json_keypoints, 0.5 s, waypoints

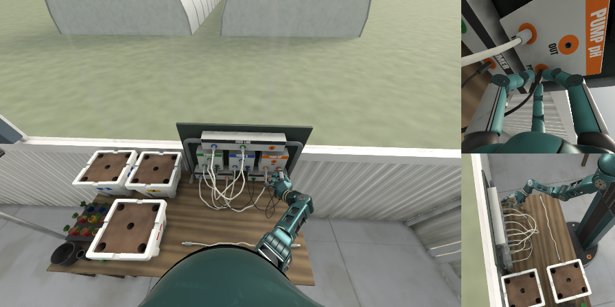R 584 -319 940, 96 -18 -22, 0 -78 63, 17, tips 0 -16 152, 15 9 153, -14 8 152. Base. Camera 108 -8 1659, 67 -7 -74, -10 -100 0
{"arm": {"points": [468.7, -296.7, 967.3, 583.6, -304.3, 928.8, 583.6, -332.8, 951.9], "thumb": [0.0, -16.0, 152.4], "index": [15.0, 8.7, 152.6], "middle": [-14.3, 8.3, 152.4]}, "base": [0.0, 0.0, 0.000]}

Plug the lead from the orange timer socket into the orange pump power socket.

{"arm": {"points": [468.8, -296.8, 967.2, 583.7, -310.8, 934.0, 583.7, -326.3, 946.5], "thumb": [0.0, 2.1, 144.0], "index": [-7.7, -3.9, 140.2], "middle": [6.8, -3.9, 139.9]}, "base": [-0.1, 0.0, 0.000]}
